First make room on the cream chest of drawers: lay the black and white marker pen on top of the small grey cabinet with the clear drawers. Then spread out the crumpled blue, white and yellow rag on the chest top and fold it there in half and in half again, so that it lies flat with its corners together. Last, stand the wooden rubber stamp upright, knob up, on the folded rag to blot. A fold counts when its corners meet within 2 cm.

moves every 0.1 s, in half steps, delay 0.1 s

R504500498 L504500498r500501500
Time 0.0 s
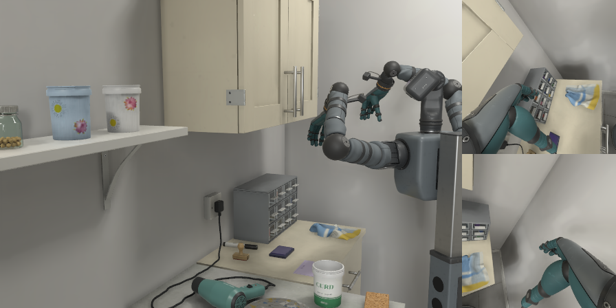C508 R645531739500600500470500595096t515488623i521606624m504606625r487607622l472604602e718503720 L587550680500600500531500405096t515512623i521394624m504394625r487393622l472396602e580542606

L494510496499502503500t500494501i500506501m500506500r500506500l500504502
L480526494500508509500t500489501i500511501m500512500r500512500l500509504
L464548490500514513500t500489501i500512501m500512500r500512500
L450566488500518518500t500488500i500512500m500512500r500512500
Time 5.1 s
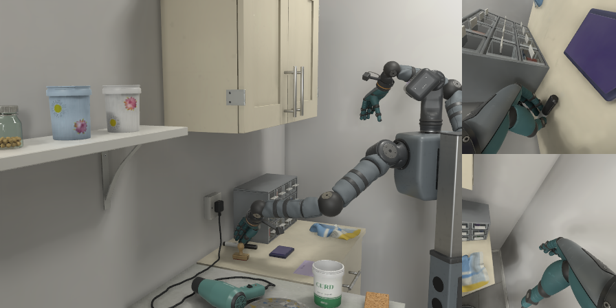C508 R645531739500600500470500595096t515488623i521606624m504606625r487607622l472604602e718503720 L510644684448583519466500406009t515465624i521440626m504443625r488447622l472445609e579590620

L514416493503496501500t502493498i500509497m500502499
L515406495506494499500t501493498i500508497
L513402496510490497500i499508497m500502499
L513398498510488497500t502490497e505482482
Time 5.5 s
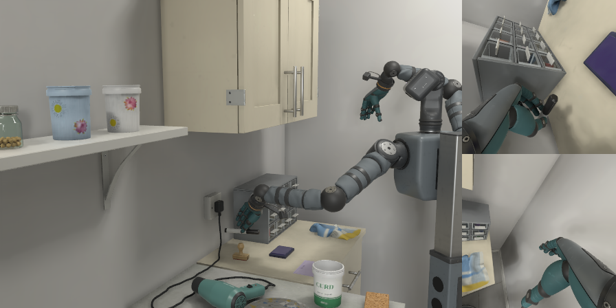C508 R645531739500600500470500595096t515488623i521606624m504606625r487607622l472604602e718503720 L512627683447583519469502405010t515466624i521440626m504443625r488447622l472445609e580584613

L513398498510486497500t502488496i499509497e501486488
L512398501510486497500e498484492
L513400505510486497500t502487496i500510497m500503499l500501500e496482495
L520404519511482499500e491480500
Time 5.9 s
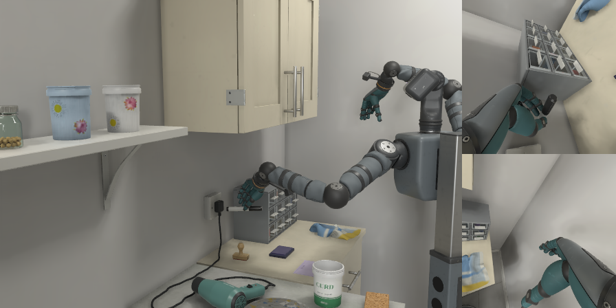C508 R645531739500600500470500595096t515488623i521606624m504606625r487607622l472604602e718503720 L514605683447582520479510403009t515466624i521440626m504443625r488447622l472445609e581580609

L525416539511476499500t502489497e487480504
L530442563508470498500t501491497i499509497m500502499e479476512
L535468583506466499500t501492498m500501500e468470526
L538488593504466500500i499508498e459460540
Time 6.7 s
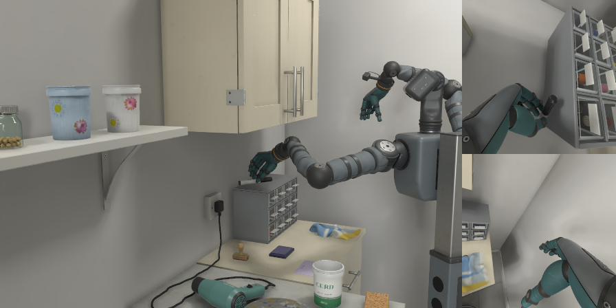C508 R645531739500600500470500595096t515488623i521606624m504606625r487607622l472604602e718503719 L527587710442581503521519404010t515466624i521440626m504444625r488447622l472446609e569566621

L512522525492490497500t502493499i499507498
L507526510489496496500t502495499i499506498
L503524501491498495500m501500500
L502514499494500496500t501496498i500505498m500499500
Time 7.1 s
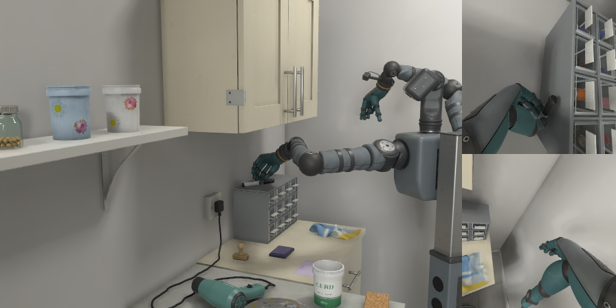C508 R645531739500600500470500595096t515488623i521606624m504606625r487607622l472604602e718503719 L529591717443582494530513405010t515467625i521440626m504444625r488447622l472446609e565558630

hold
Lt502495499
Lt503491498i500507498m500502500
Lt503492498i500506498
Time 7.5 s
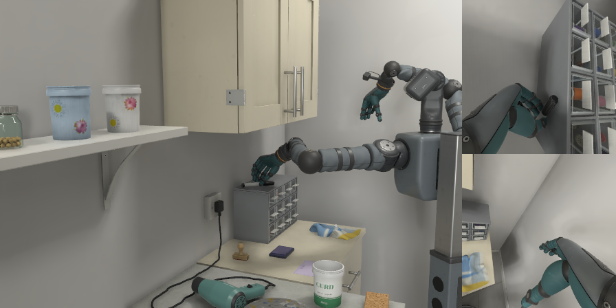C508 R645531739500600500470500595096t515488623i521606624m504606625r487607622l472604602e718503719 L529592718444582491530510405011t514467624i521440626m504443625r488447622l472446609e564557632

Lt501497499i500502499m500501500
Lt500501500i500499500m500499500r500499500l500499500
Lt500502500i500499500m500498500r500498500l500498500
Lt501503500i500498500m500497500r500497500l500497500
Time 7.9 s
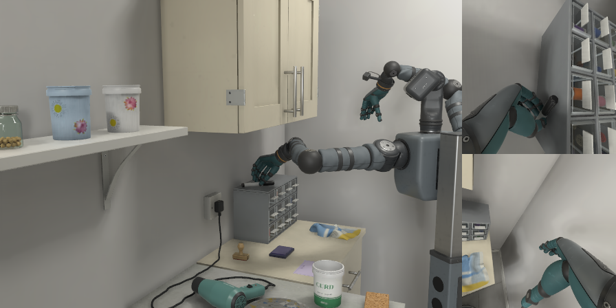C508 R645531739500600500470500595096t515488623i521606624m504606625r487607622l472604602e718503719 L529592718444582491530510405011t514467624i521440626m504442625r488447622l472446609e564557632

Lt501503500i500497500m500497500r500497500l500497500
Lt501506500i500492500m500493500r500493500l500494500
Lt500509500i500486500m500489500r500484500l500484500
L503502496t501507500i500485500
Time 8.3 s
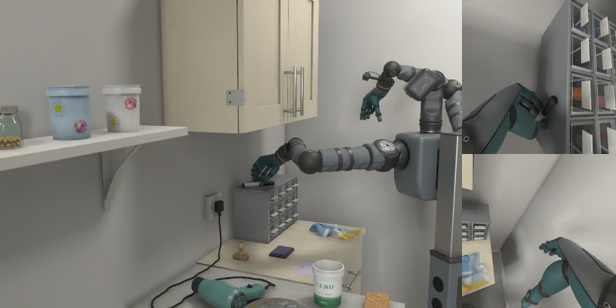C508 R645531739500600500470500595096t515488623i521606624m504606625r487607622l472604602e718503719 L529592718444582491530510405018t514471624i521438625m504438625r488443622l472442609e564558632

Lt501507501i500489500r500491500
Li500498500r500496500l501495500
Lt502506501i500503500
Lt503505501i500505500
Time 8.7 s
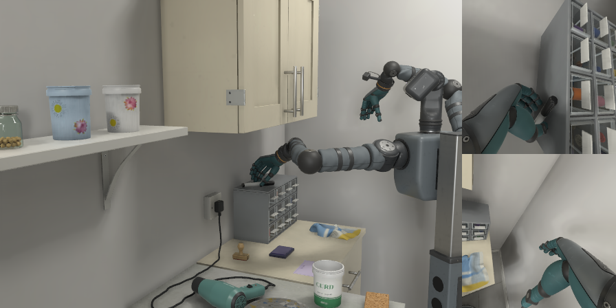C508 R645531739500600500470500595096t515488623i521606624m504606625r487607622l472604602e718503719 L529593718444582491530510405035t513476624i521424625m504429625r487429622l472427609e564557632

Lt503505501
R504502498 L502500495t504505501
R504514500 L505486493504500498500
R506530504 L513470489507500497500t504504501
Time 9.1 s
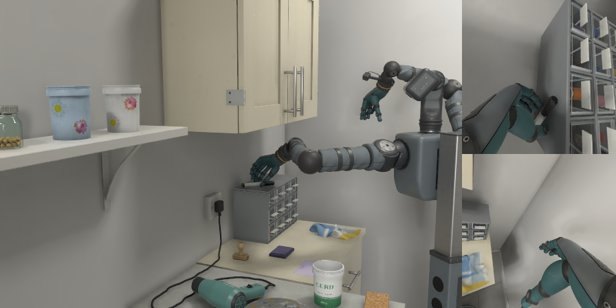C508 R645531739500600500470500595096t515488623i521606624m504606625r487607622l472604602e718503719 L529592718444582491530510405034t513478624i521428625m504429625r487428622l473426610e564558632

R509544505501502502500 L518466487507502497500t501500500
R512554503499504503500 L522472481507502497500t499497499
R516570506498508505500 L531482472507500497500t498496499
R515586508498512505500 L537492462507500497500
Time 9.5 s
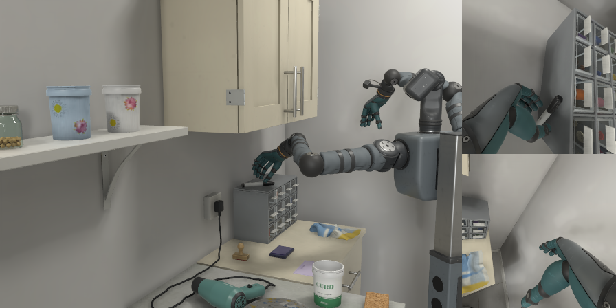C508 R646540740499600500471500596096t515488623i521606624m504606625r487607622l472604602e721505723 L532587715447584496529514405037t517480625i521429625m504429625r487428622l473426610e566560628

R517594507498512505500 L542498458508502494500t499499500e523540460
R517598507498512505500 L543500455508502494500e527544463
R517594507499512507500e506524522 L542500458506500495500e526538467
R517586507499512507500e502522519 L539500461505500496500
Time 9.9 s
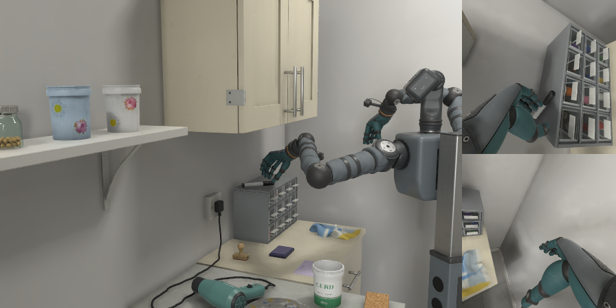C508 R649560742495600499480500598096t515488623i521606624m504606625r487607622l472604602e724511728 L541586706450586502529519406034t515478624i521429625m504429625r487428622l473426610e571568619

R513566505500508504500 L530500470505502496500
R510546502499506503500 L521500479
R507522501 L512498488
hold
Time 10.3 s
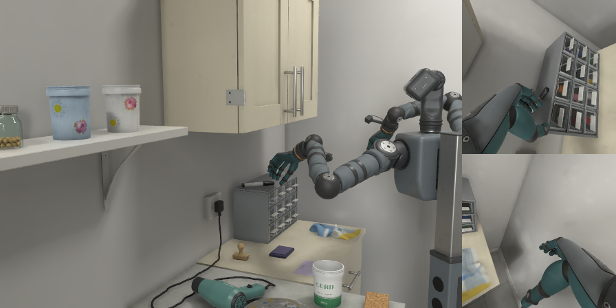C508 R651575743491600499486500599096t515488623i521606624m504606625r487607622l472604602e725515732 L547586700452588505529521407034t515478624i521429625m504429625r487428622l473426610e576574613

hold
hold
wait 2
R505498497
hold
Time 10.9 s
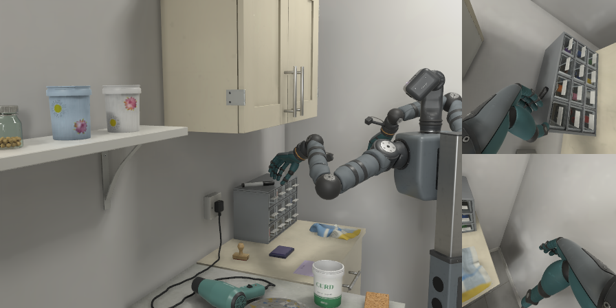C508 R652576744491600499487500599096t515488623i521606624m504606625r487607622l472604602e725516732 L547586699452588504529521407034t515478624i521429625m504429625r487428622l473426610e576574613

hold
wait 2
R501504493496502502500
R498512486489504505500
R493520477480506510500
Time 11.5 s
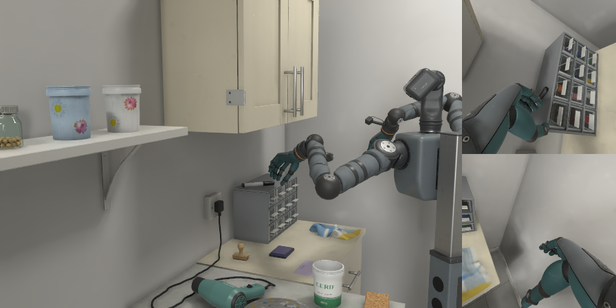C508 R652576743491600498487501599096t515488623i521606624m504606625r487607622l472604602e725516732 L547586699452588505529521407034t515478624i521429625m504429625r487428622l473426610e576574613

R489524468473510513500e497512508
R485528456466514516500e497512508
R483532446456520519500e498520514
R480532436447526519500e498528519
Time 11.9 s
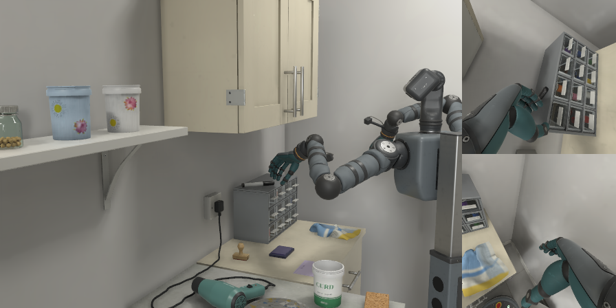C508 R648581736480596480494520598096t515488623i521606624m504606625r487607622l472604602e725518734 L547586699452588504529521407034t515478624i521429625m504429625r487428622l473426610e576574613

R477528429439530520500e499534521
R472520423430536520500e499538521
R470510419423544519500e501542520
R468500420416552514500e501546521
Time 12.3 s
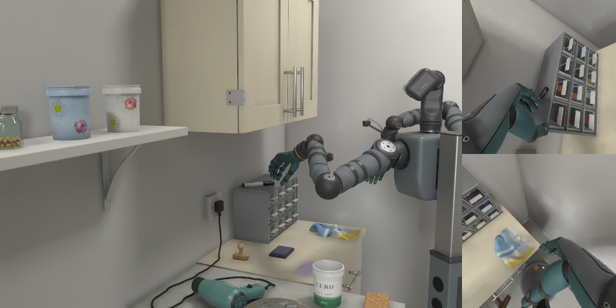C508 R641587719458574447508561579096t515488623i521606624m504606625r487607622l472604602e725525738 L547586699452588505529521407034t515478624i521429625m504429625r487428622l473426610e576574613

R466490425409558508500e501550521
R463480433400564504500e502556519
R461470448391570495500e506560517
R461464465385572487500
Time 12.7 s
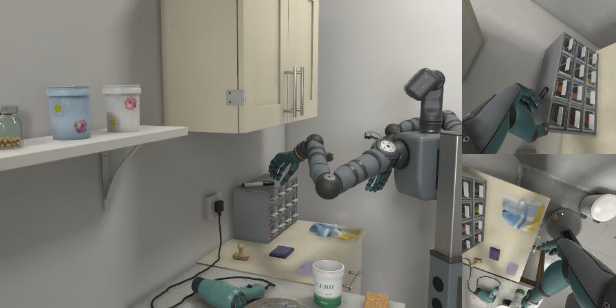C508 R631583703426527438523596514096t515488623i521606624m504606625r487607622l472604602e726536742 L547586699452588505529521407034t515478624i521429625m504429625r487428622l473426610e576574613

R460466486379576478500
R461472506373576470500
R464484526367574464500
R464498544366574460500
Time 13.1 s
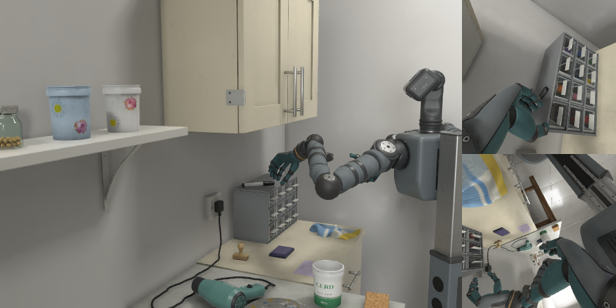C508 R621575701402500480515561422096t515488623i521606624m504606625r487607622l472604602e727549745 L547586699452588505529521407034t515478624i521429625m504429625r487428622l473426610e576574613

R462514556370574460500
R460526559382570461500
R462534558398564467500
R465538557412562474500e471532499
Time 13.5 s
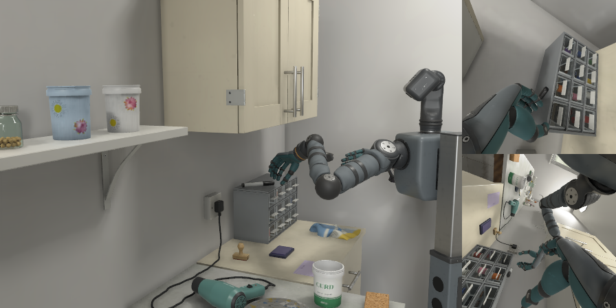C508 R612579714408532523468471410096t515488623i521606624m504606625r487607622l472604602e727562745 L547586699452588505529521407034t515478624i521429625m504429625r487428622l473426610e576574613

R471544554420562476500e466526499
R477546549426562480500e463524498
R486552545429562481500e462524496
R495556540431562482500e462522494
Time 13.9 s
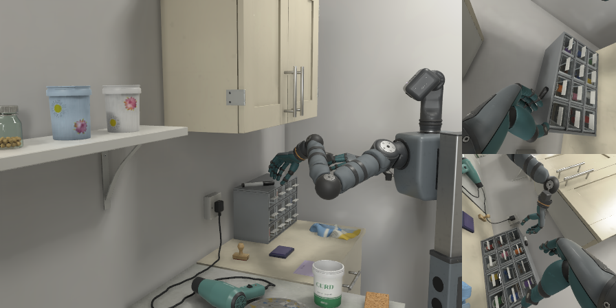C508 R606590727430565530428439467096t515488623i521606624m504606625r487607622l472604602e720568745 L547586699452588505529521407034t515478624i521429625m504429625r487428622l473426610e576574613

R505558533437562484500e463522493
R513560527441564484500e463520493
R518560520446562484500e463518491
R527556514453562485500e466520490
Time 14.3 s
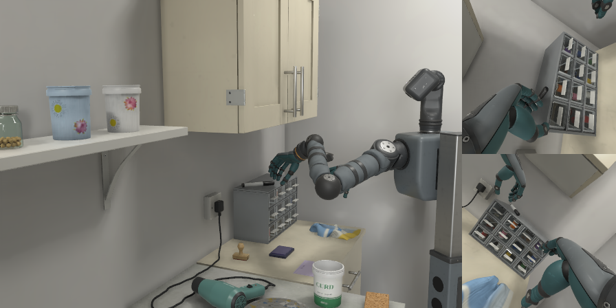C508 R607604735452586519422448534096t515488623i521606624m504606625r487607622l472604602e713573743 L547586699452588504529521407034t515478624i521429625m504429625r487428622l473426610e576575613

R533554509460560486500e468518489
R536550505464558486500e468516489
R538544502469556486500e471514490
R540538496474552488500e472512489
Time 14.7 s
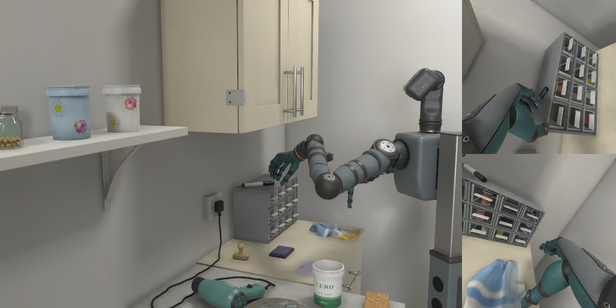C508 R614617736467594507444474579096t515488623i521606624m504606625r487607622l472604602e706577741 L547586699452588505529521407034t515478624i521429625m504429625r487428622l473426610e576574613

R541534493481548487500e475512490
R541528493485544487500e474512488
R539522493488540488500e480510490
R536516492491536491500e480508490
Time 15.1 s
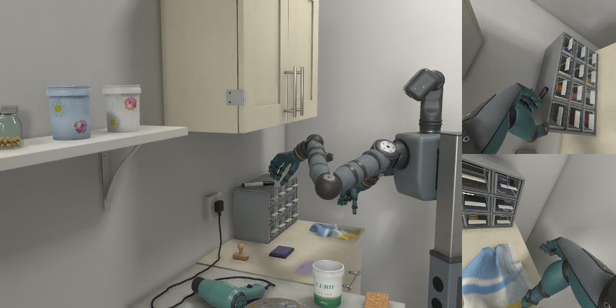C508 R623625735478597502476493597096t515488623i521606624m504606625r487607622l472604602e701580739 L547586699452588504529521407034t515478624i521429625m504429625r487428622l473426610e576574613

R533512491494530492500e482508491
R529510491496526491500e485506492
R523506493498522492500e485504492
R519504493499516494500
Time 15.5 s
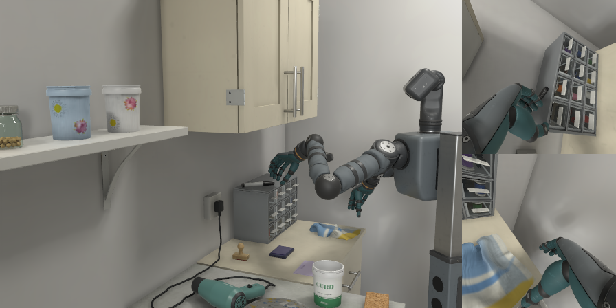C508 R630628733484599501500499600096t515488623i521606624m504606625r487607622l472604602e698582737 L547586699452588505529521407034t515478624i521429625m504429625r487428622l473426610e576574613

R515502495498510496500
R510502497499506498500
hold
hold
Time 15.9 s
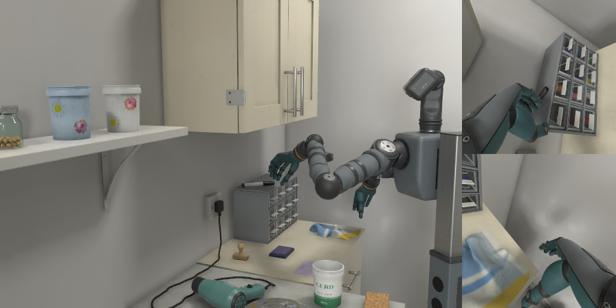C508 R633629732488599501509500600096t515488623i521606624m504606625r487607622l472604602e697583736 L547586699452588505529521407034t515478624i521429625m504429625r487428622l473426610e576574613

hold
Li500499500
Lt499506501i499492502m501507496r500503498l500501500
Lt499518502i497481502m501519482r501518489l502510497
Lt500526500i495472499m502527462r502529471l506529483
Lt500528498i495474497m502518461r502528455l506534465
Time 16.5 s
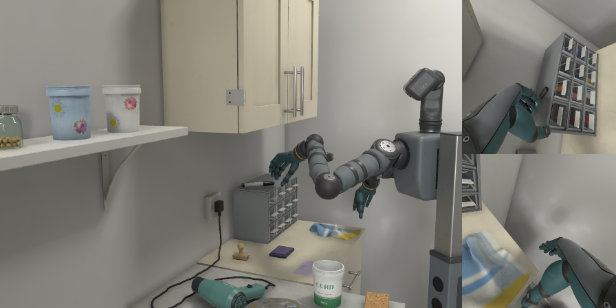C508 R633629732488599501509500600096t515488623i521606624m504606625r487607622l472604602e697583736 L547586699452588505529521407045t514489626i519415627m504443614r488439615l474432608e576574613

Lt501519497m501508469r501514458l503523458
Lm501502487r501503474l501507468
Lm500501494l501500486
Lm500500497r500499497l500499494
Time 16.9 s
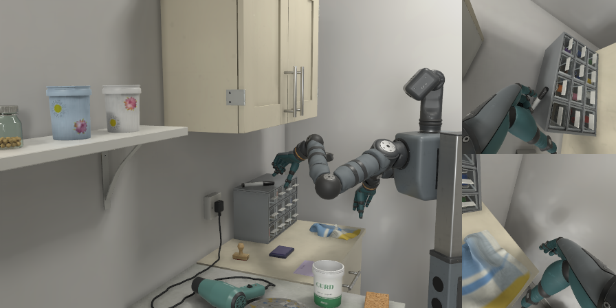C508 R633629732488599501509500600096t515488623i521606624m504606625r487607622l472604602e697583736 L547586699452588505529521407071t515512623i515395624m506457577r490460568l478461564e576574613

Lr500500498l501500498
hold
Rm500498500 Lr500500499l500500499
Ri498500500m500481499r500489501l500498501 Ll500500499
Ri496500500m500456485r500458494l502476507
Ri495500500m502444462r502436467l506446496
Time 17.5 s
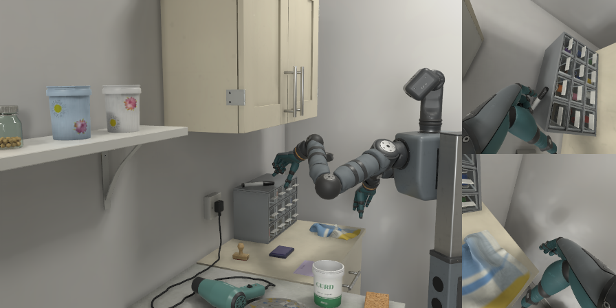C508 R633629732488599501509500600096t515488623i521606624m504602625r487605622l472604602e697583736 L547586699452588505529521407072t515512623i515395624m506456575r490460566l479461560e576574613

Rm502457456r503448447l507438468
Ri498500500m502481468r502475453l504461454
Rl501488464
Rm500499494r500500493l500500485
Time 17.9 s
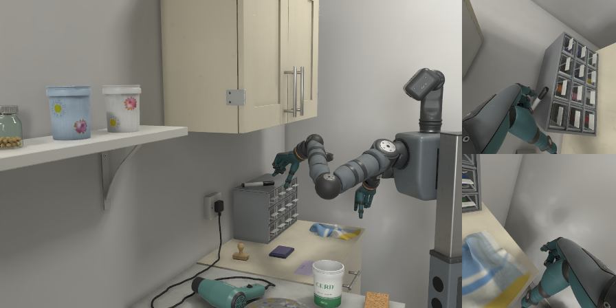C508 R633629732488599501509500600071t515488623i516604624m506544582r490540574l478538578e697583736 L547586699452588505529521407072t515512623i515395624m506456575r490460566l479461560e576574613

Rm500500495r500501497l501500497
Rr500500498l501500498
Rt500501500i500499500r500500499l501500497 Lt500499500i500504501
Rt500506502i500494502 L512504506500504496500t500494502i500513502
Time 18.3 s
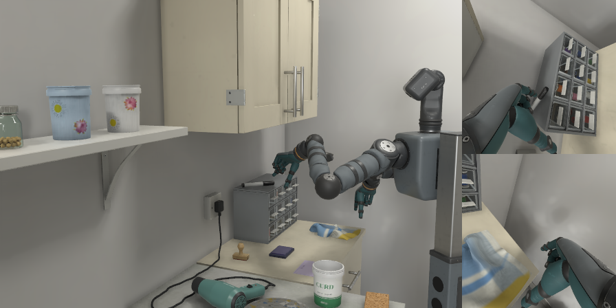C508 R633629732488599501509500600072t515488623i516605624m506544575r490540567l479539563e697583736 L547586699452588505529521407072t515512623i515395624m506456575r490460566l479461560e576574613

Rt500511501i500489501 L527510518499508489500t500489501i500518501
Rt500515501i500485501 L542518531498516486500t500485501i500515501
Rt500512500i500488500 L556526542497522479500i500512500
Rt499510500i499489500 L564530549497524475500t500490499i500512500e476480529
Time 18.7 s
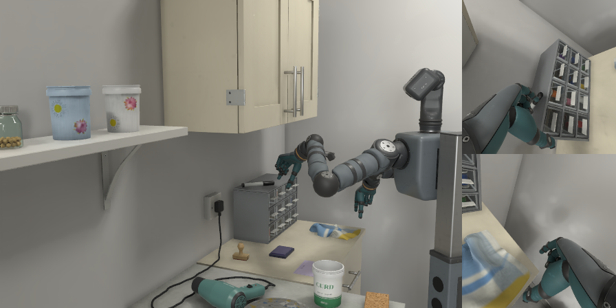C508 R633629732488599501509500600055t515498625i516594626m506544574r490540566l479539560e697583736 L552589703459591507524518405052t515501625i515412625m506456575r490460566l479461560e574572615

Rt499511500i499488500 L563532552497524475500t500489500i500510500e474476534
R501500497t500513500i500488500 L560538556496526478500t500488500i500505500e473470537
R500500496t500502500i500499500 L558546556494528478500t500495500i500504500m500500499e472454542
R502502495t501511499i501490499m500500498r500501498l500501498 L554550561494528478500t500502500i500501500
